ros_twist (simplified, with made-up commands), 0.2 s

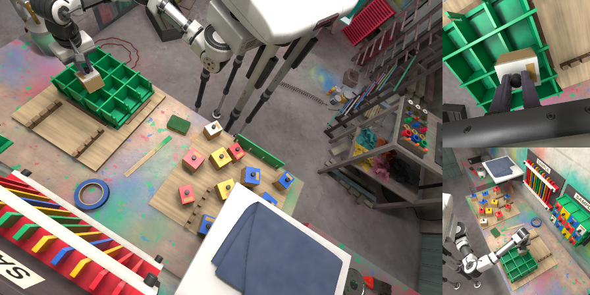R 711 -155 1089, 0 1 -100, 98 18 0, 16. Base. Camera 748 466 1753, -38 -16 -91, -78 59 22

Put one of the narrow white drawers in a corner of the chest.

twist: {linear: {x: 0.137, y: -0.199, z: 0.000}, angular: {x: 0.03, y: 0.03, z: 0.43}}
gripper: {position: 0.000}
cmd_vel: {linear: {x: 0.000, y: 0.000}, angular: {z: 0.00}}
